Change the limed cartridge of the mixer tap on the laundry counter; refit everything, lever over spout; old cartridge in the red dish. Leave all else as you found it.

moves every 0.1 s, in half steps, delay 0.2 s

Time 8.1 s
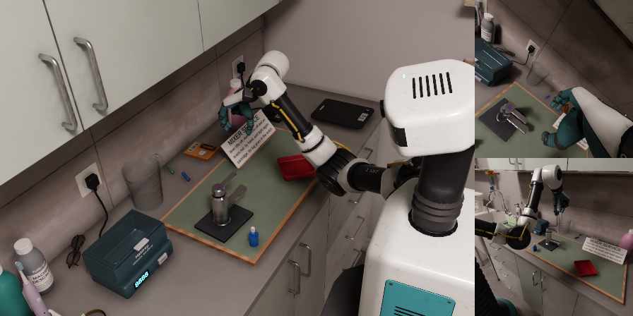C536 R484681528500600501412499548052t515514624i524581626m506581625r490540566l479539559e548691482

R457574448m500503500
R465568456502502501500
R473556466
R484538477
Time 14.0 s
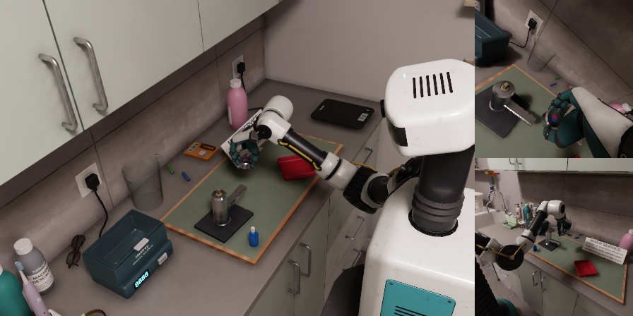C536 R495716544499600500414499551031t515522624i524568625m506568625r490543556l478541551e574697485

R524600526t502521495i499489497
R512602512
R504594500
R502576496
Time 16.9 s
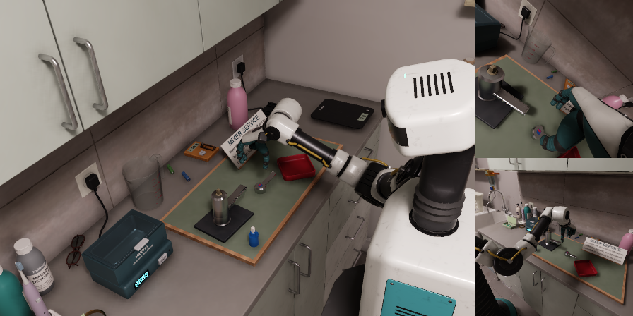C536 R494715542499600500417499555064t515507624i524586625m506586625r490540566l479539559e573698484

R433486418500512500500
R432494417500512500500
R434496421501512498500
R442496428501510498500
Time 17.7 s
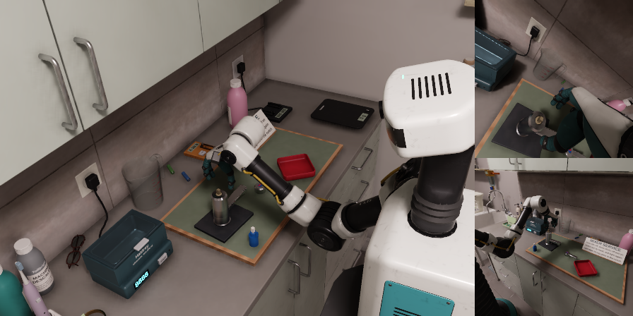C536 R471712515499600500426499567064t515507624i524586625m506586625r490540566l479539559e542708459

R500498496
hold
hold
R500508496
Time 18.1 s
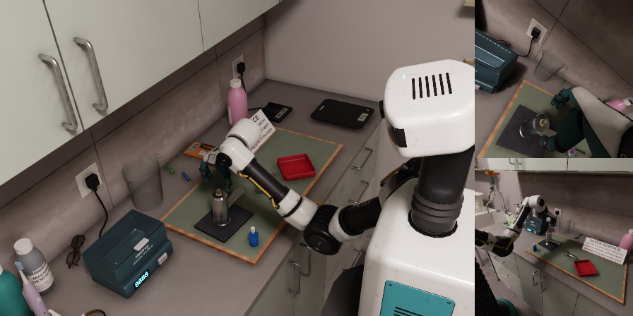C536 R470712514499600500426499567064t515507624i524586625m506586625r490540566l479539559e540708458

R500524496
R501546498
R501558498t500506500i500495500m500495500
R502552496
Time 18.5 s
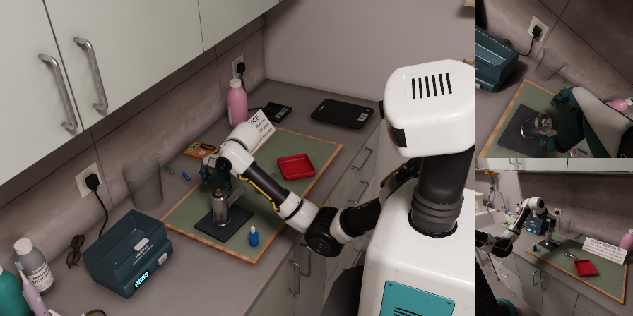C536 R470717514499600500426499567064t515507624i524586625m506586625r490540566l479539559e542710457

R502536496t500506500i500495500m500495500
R501514498t500505500i500495500m500495500
Rt500504500i500495500m500495500
Rt500504500i500495500m500495500
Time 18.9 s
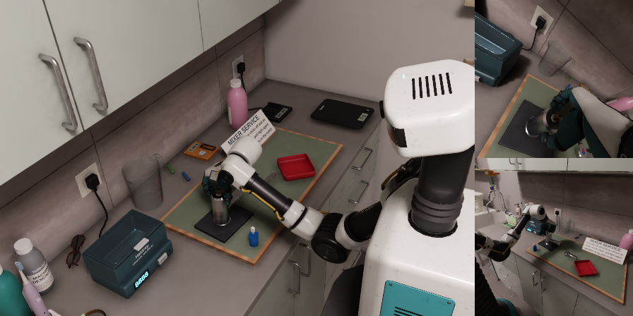C536 R470725514499600500426499567050t515514624i524579625m506579626r490540566l479539559e545713455

R502496496t500499500i500495500m500495500
Ri500495500m500495500
Ri500498500m500495500
Rt500509499i499496499m500496498
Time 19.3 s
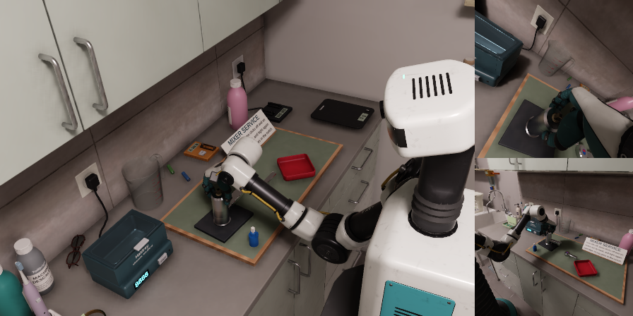C536 R470725514499600500426499567045t515514624i524574626m506574626r490540566l479539559e545713455

Rt502527495i498488497m500489496r500500498l500501498
Rt504542487i498480494m500481492r500500497l501500497
R502482496t505544483i498477493m500478491l501501497
R501458498t505545483i497475493m499476491r500500497l501501498
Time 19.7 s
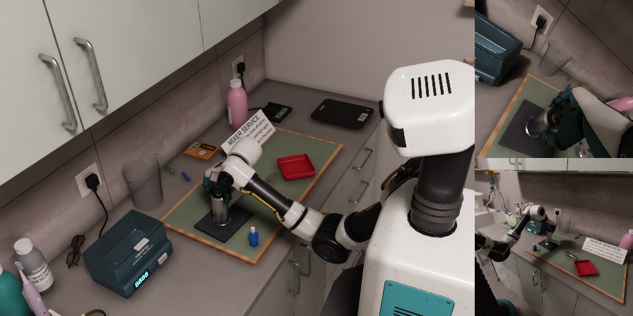C536 R470725514499600500426499567040t515518624i525573625m506573625r490540564l479539557e545713455

R499448497r500500497l500500498
R500468496l500500498
R502490496t505545482r500500497l500500498
R501496498
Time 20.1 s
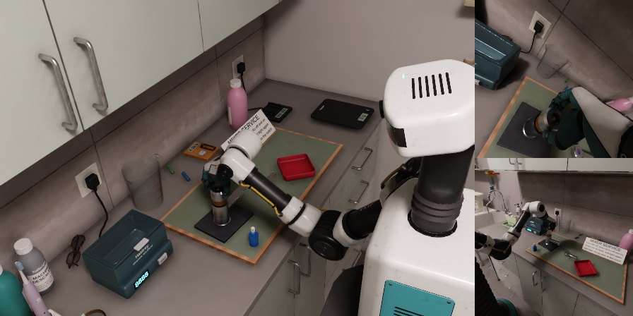C536 R470719514499600500426499567039t515518625i524572625m505571625r491540561l479540554e543711456

Rm501478491r500501497l500501498
hold
hold
R502484496t503539486i497480494m500481493r499501498l500501499
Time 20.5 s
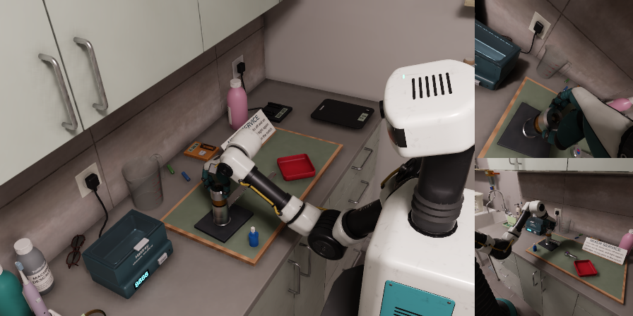C536 R470719514499600500426499567039t516518624i524572625m506572625r491541558l479541552e543711456

R502470496t502535489i497482495m500484494l500501499
R496454498t501531491i498484496m500485495r499501499
R491448500t501529492i498485496m500486495r500502499
R472460503t501527493i498486497m500487496
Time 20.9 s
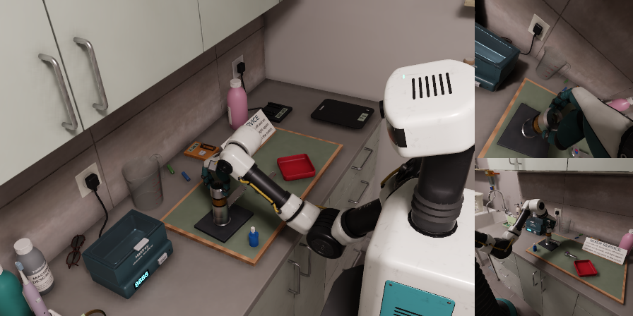C536 R469713514499600500426499567040t515517624i524572625m506572625r490542556l478542551e541709457

R451482507t501526494
R426502515t501525494i498487497m500488496
R409514519t501524494
R403528521i498488497
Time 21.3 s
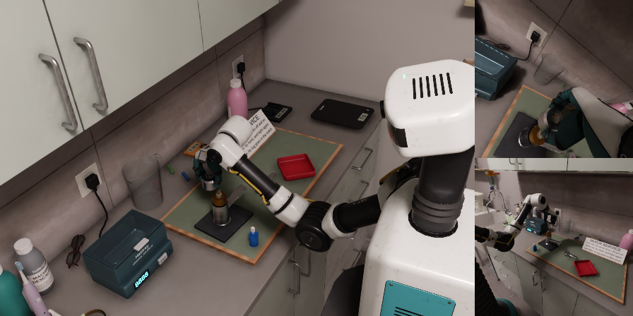C536 R458711517499600500426500567040t515517624i524572625m506572625r490543556l478542551e532702458

R409544519t501524495m500489496
R428566514
R448586510t501523495
R472600503m500490497
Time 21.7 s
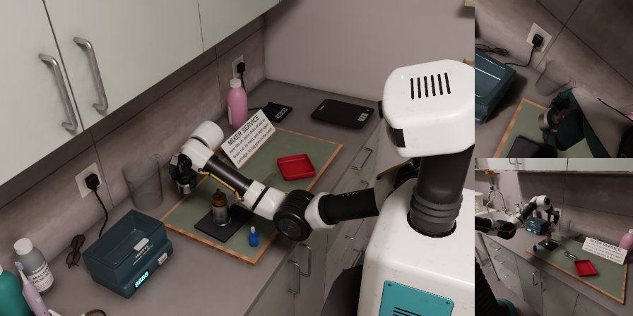C536 R442719521500600500426500567040t515517624i524572625m506572625r490543556l478542551e521692457

R491602500t502524495
R501592498
R503572497
R502546496
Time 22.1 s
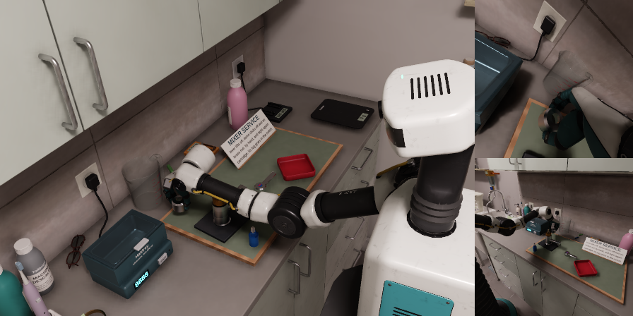C536 R438742522500600500426500567041t515516624i524572625m506572625r490543556l478542551e519691456

R502528496
R502510496
R502502496
hold
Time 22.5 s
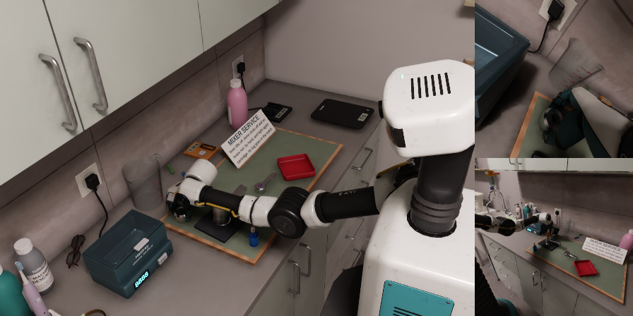C536 R438747522499600500426499567040t515517624i524572625m506572625r490543556l478542551e519690456

hold
R502498496500496500500t501518497i499492498m500492498
Rt500506499i500497499m500497499
R502498496t500499500i500501500m500501500
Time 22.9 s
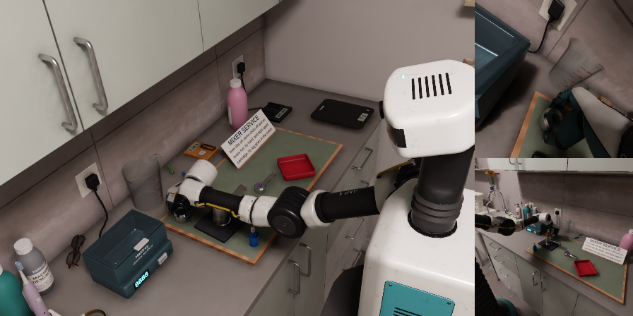C536 R438747522499600500425499567041t515516624i524572625m506572625r490543556l478542551e519690456

R502498496500502500500t500497500i500503500m500503500
R502496496500504500500t500495500i500505500m500505500
R501494498t500488500i499514500m500515500r500498504l501498502
R501482498t500492500i499511500m500512500l501497503
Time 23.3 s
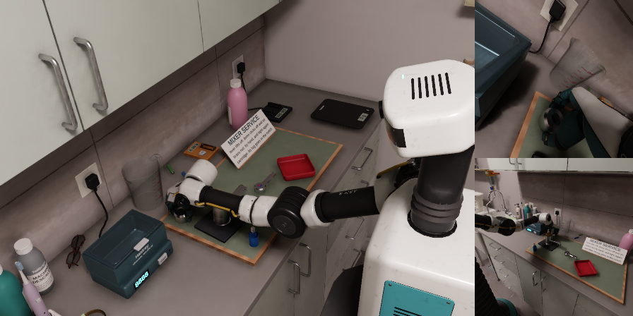C536 R438747522499600500426499567050t515512624i524577625m506577625r490543556l478542551e519690456

R502464496t500497500r500498507l500499504
R502436496r500500504l500499503
R504410495r500500502
R511388496502504501500r500500502l500500502
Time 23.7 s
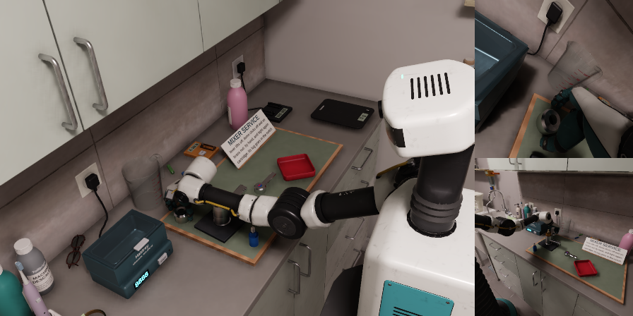C536 R438741522499600500426499567066t514506624i523587625m506587625r490541562l478539555e519691456

R526386492500508500500t501505500i500495500m500495500r500499504l500500504
R545396487500516500500t501506500i500497500m500497500r500499503
R566414483501524498500t500504500i500496500m500496500l501500502
R588442478499532497500t500507500i500496500m500496499l501500500
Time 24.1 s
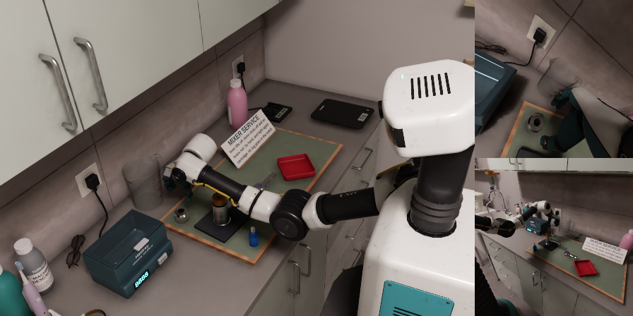C536 R442720521498600501430498571059t515510624i523583625m506584625r490540566l478539559e521693455

R601466475498538499500t500501500i500499500m500499500
R598486476498538499500
R584494478501532498500m500501500
R559498485499524497500
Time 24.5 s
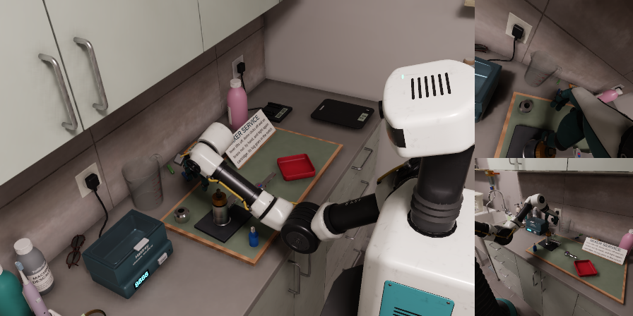C536 R463711516498600501451498587054t515513624i523582625m506582625r490540566l479539559e529703452

R538498488499514497500t500499500
R519498495500508500500
hold
hold
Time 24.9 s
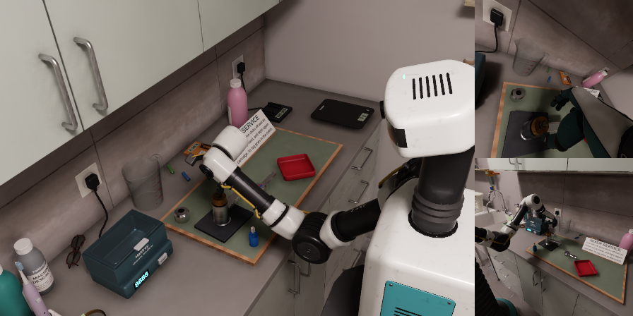C536 R470712514499600501459499591055t515512624i523582625m506582625r490540566l479539559e533707451

hold
R502508496501500498500
R502524496
R502546496499500497500
R502558496t500505500i500495500m500495500
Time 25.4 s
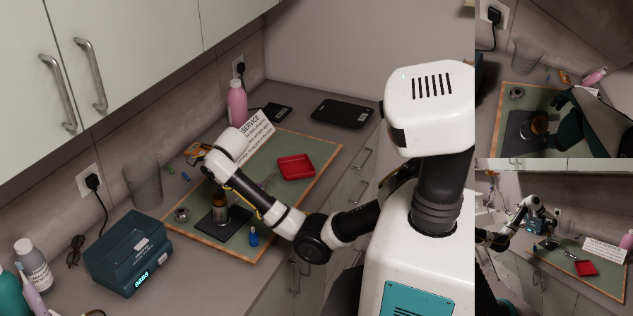C536 R470715514500600501460499592055t515512624i523582625m506582625r490540566l479539559e534708450

R502552496
R502536496t500505500i500495500
R501514498t500504500i500495500m500496500
R502504496t500504500m500496500
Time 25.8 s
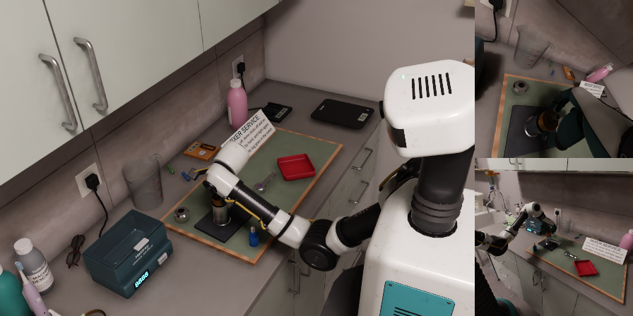C536 R470725514500600501460500592045t515517624i523577625m506577625r490540566l479539559e537711448

Rt500504500i500496500m500496500
Rt500504500i500496500m500496500
Rt500499500i500496500m500496500
Ri500501500m500496500
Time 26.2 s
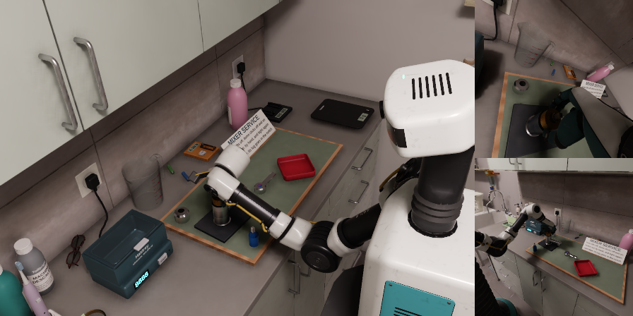C536 R470726514500600501460500592038t515520624i523572625m506573625r490540566l479539559e538712448

Rm500499500
Rt501515498i500494499m500495499r500500499
Rt502528493i499486497m500489496r500500497l500500498
Rt501519496i499491498m500492497l501500497
Rt502519495i499490498m500491497r500500497
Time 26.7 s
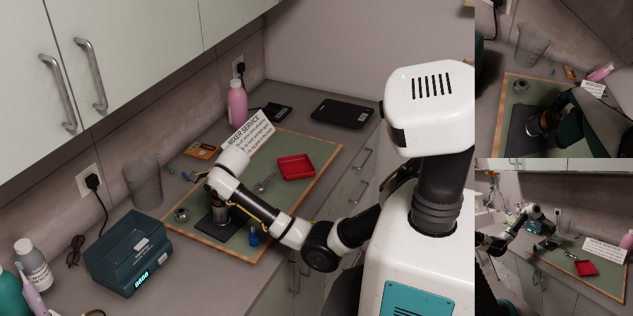C536 R470726514500600501460500592034t515522624i524571625m506570625r490540564l479539558e538712448

R501496498500488500500t502523494i499488497m500490496r500500497l501501497
R501494498500470500500t502525493m500489496r500500497
R499496497500448500500r500500497l500500498
R499496497500428500500i498487497r500500497l500500498
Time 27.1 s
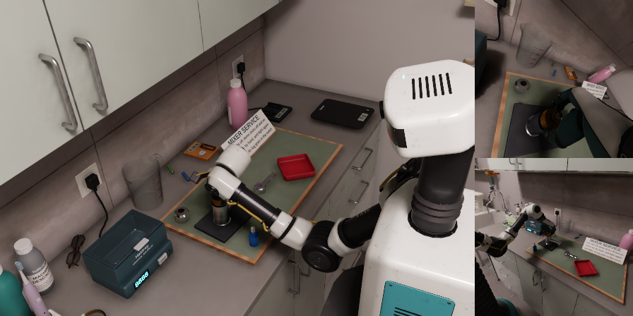C536 R470726514501600500448500585033t515522624i524571625m506570625r490540560l479540554e539712449

R501494498499414502500t502526492m500489496l500500498
R501494498499410502500t503528491i498486496m500488495r500501498l500501498
R500496496499410502500t503532490i498484496m499486495
R500496496500410500500t503535488i498482495m499484494l500501499
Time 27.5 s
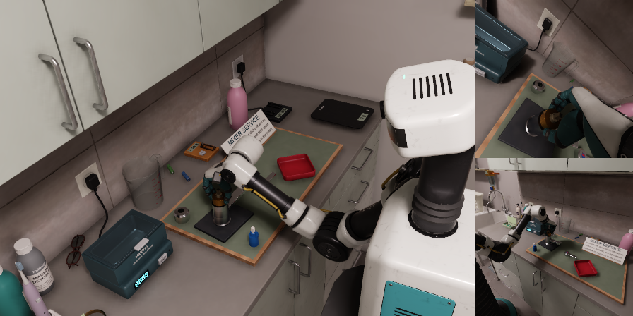C536 R470726514500600500409500541033t516522624i524571625m506570625r491540558l479540552e548712460

R500494496500418500500r499501499l500501499
R500494496499434502500t503534487
R502494496497456501500i497482495r499501499
hold
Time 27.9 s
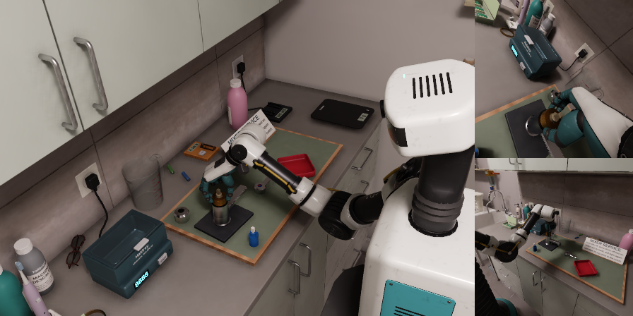C536 R470726514500600500400500490033t516523624i525571625m506569625r490541557l478541551e551705470

R502494496500494500500
Rr500502499
hold
Rt502526492i498486496m500488495r500501500
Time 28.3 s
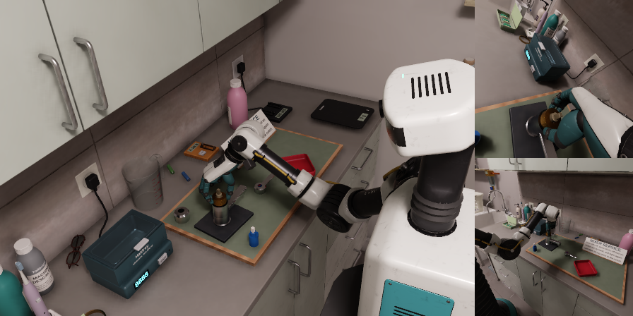C536 R470726514500600500401500485033t516523624i524571625m505570625r490543556l478541551e550704472

R502496496500504500500t500509498i499495499m500496499r500499500
R502496496500506500500t500499500i500501500m500501500
R502496496500502500500t500497500i500503500m500503500r500499500
R502496496500496500500t500496500i500505500m500504500
Rt500488500i500512500m500512500r500499504l500500503
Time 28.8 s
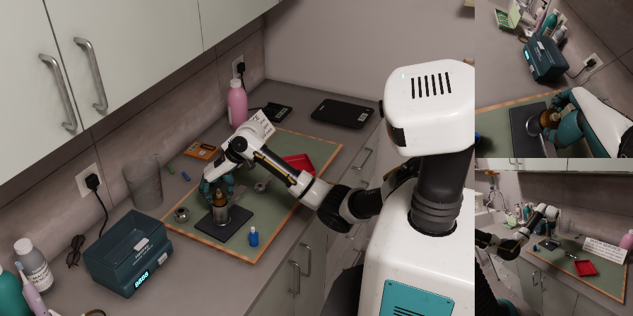C536 R470725514500600500401500487036t515521624i524573625m505571625r490542556l478541551e551704472

R496496498t500491500i500507500m501510500l500499503
R478494506t500495500m501506500r500499507l501498506
R457492514m501500500l500499503
R453492512r500500504l500500503
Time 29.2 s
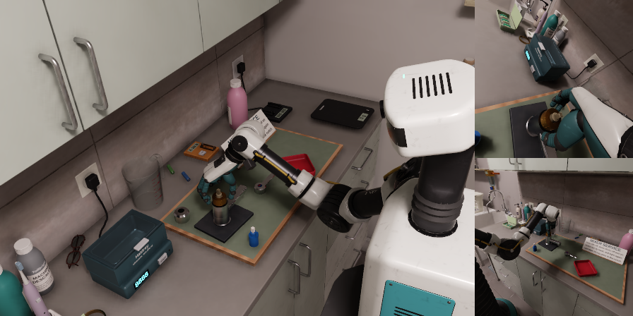C536 R469725514500600500401500485056t515511624i524582625m506582625r490541560l478541554e548703472

R460494506t500503500r500500502l500500502
R464494493t501508500r500500502
R467494481t503511500
R475494467t506512501l500500501
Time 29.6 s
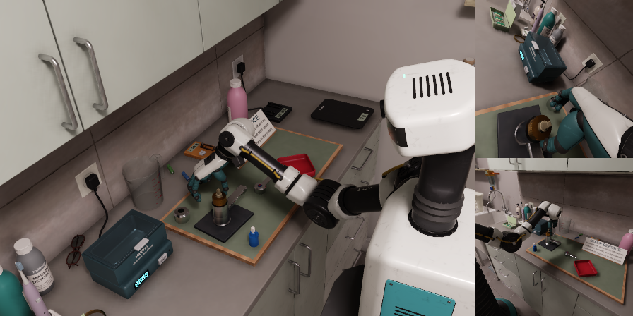C536 R461725518500600499401500485063t511504624i524582625m507582625r490540565l478540558e539698471

R487494459t510510501
R502496455t512506501
R518498460t512499501
R532500473t509494501l501499501
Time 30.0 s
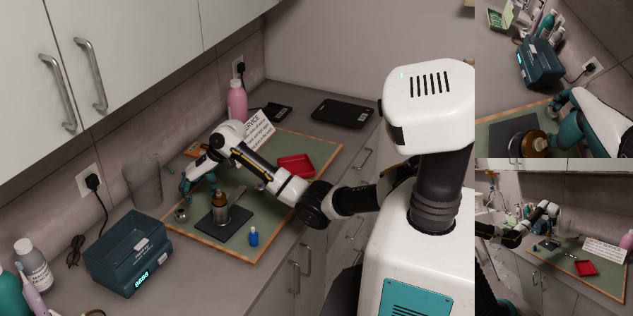C536 R456724512499600500401499484045t512522624i524582625m507582625r490540566l478540559e537699467

R539502487t505491501
R539502502t501490500
R533500515t498489500
R524498524t495490500
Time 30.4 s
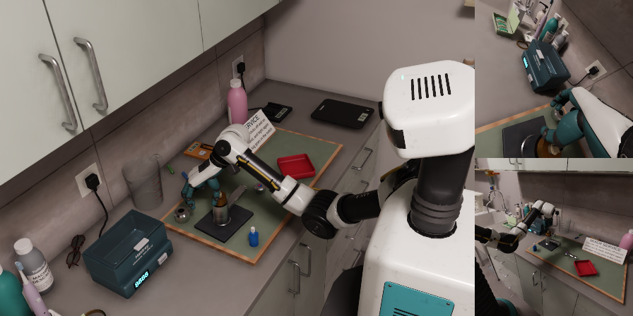C536 R462724508499600500401499485047t523519624i524582625m507582625r490540566l479539560e543704467

R515498531t493492500
R501498533t491496500
R489496530t490501500
R476496520t490504500
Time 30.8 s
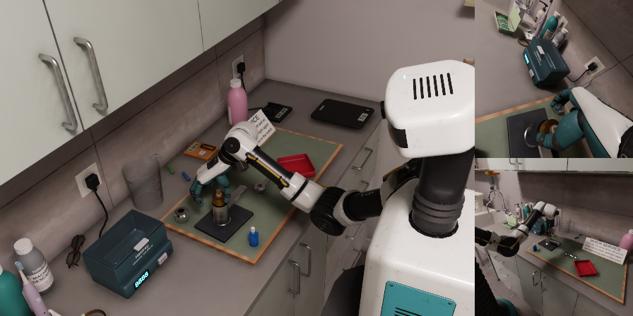C536 R466725514500600499401500486062t521504624i524582625m507582625r490540566l479539560e545702471

R468496508t492507500
R466496494t496509500
R469494482t500510500
R476494470t504510500
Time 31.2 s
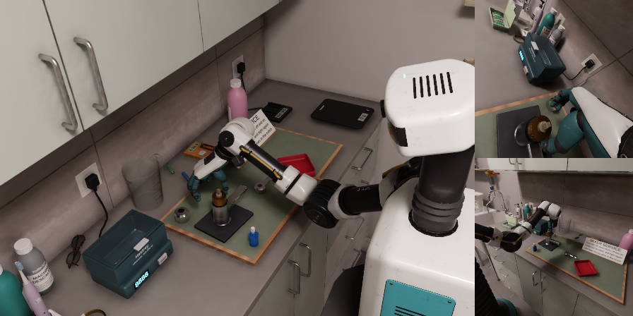C536 R460725517500600499401500485062t508505624i524582625m507582625r490540566l479539560e539698471

R488496462t508509501
R503496460t509504501
R518498460t513500501
R530498472t512494501
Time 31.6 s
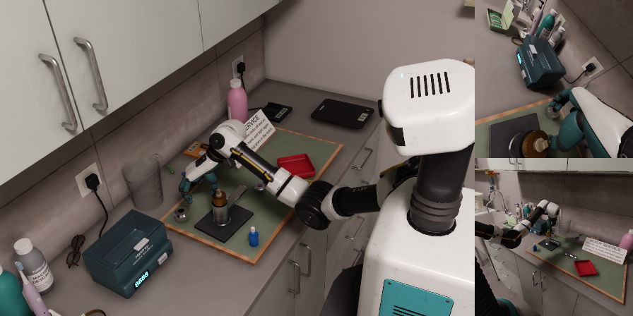C536 R456724512499600500401499485047t507520623i524582625m507582625r490540566l479539560e537699468

R540500485t509490501
R540502503t504488501
R537502516t499487501
R525500527t495488501
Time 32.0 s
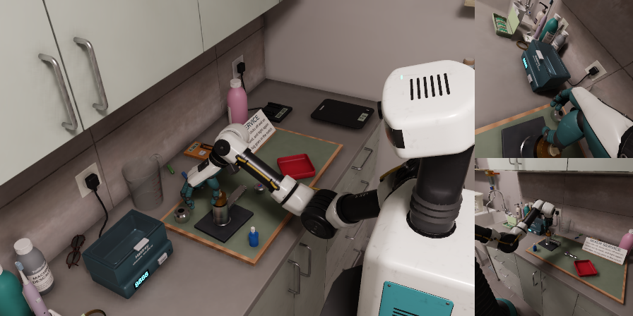C536 R462724508499600500401499485049t523518624i524582625m507582625r490540566l479539560e543704467

R515498531t493492500
R500498530t492497500
R488496527t491501500
R476494520t492505500
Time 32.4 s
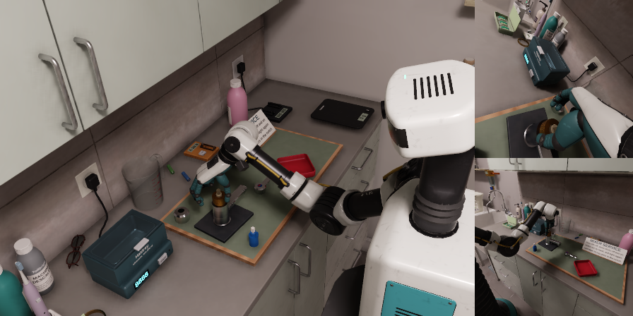C536 R466724514500600499401500486063t520504624i524582625m507582625r490540566l479539560e545702471

R468496508t494508500
R466496494t497509500
R469496482t501511500
R478496471t505511500
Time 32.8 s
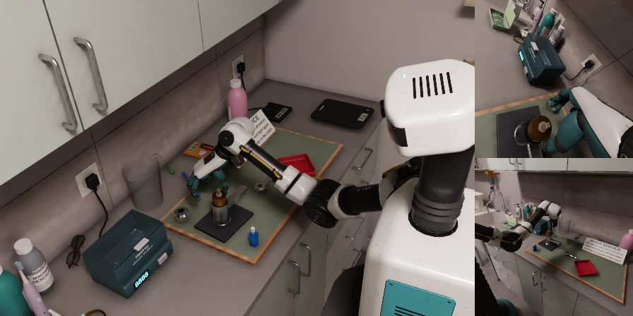C536 R461724517500600499401500485063t510504624i524582625m507582625r490540566l479539560e539697471

R488496462t509510500
R503496458t510505501
R518496460t512500501
R532498473t510495501
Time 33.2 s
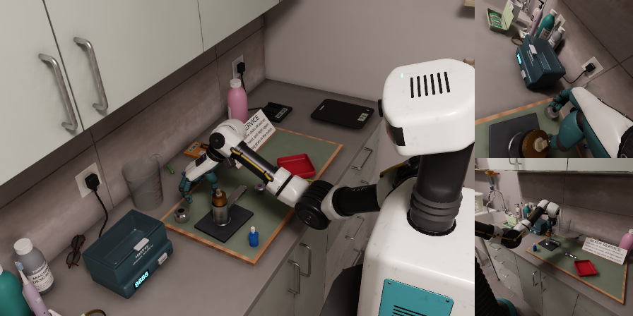C536 R456724512499600500401499485046t509521623i524582625m507582625r490540566l479539560e537699468

R540500485t507491501
R540502503t503489501
R535502515t498489501
R524500526t495492500
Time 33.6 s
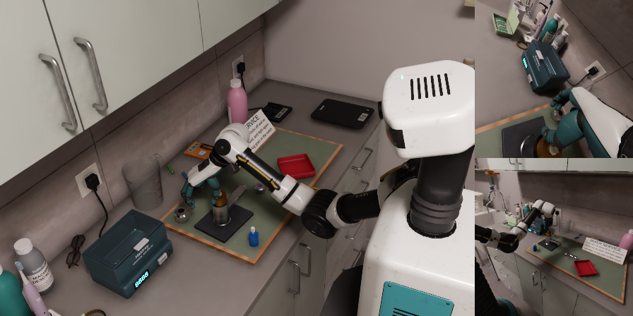C536 R462723508499600500401499485048t522518624i524582625m507582625r490540566l479539560e543704467

R513498530t493495500
R498498530t492499500
R486498527t493503500
R475496517t495506500
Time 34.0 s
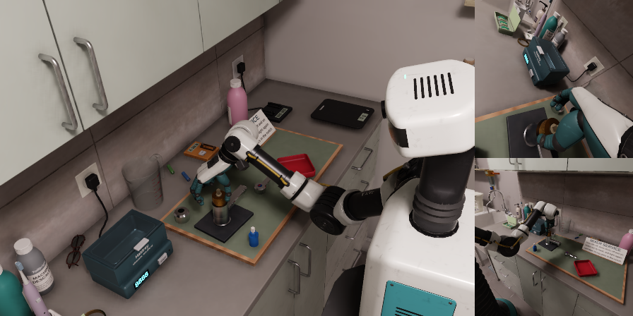C536 R466724513500600500401500485062t519505624i524582625m507582625r490540566l479539560e545702471

R469496506t497508500
R468496493t500508500
R471496481t504508500
R479496469t506506500
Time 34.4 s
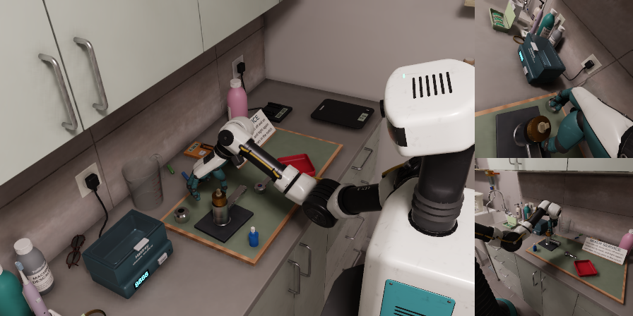C536 R460724517500600499401500485058t508509624i524582625m507582625r490540566l479539560e539697471

R490498463t508505501
R505498459t510501501
R521500463t509496501
R533500475t507492501
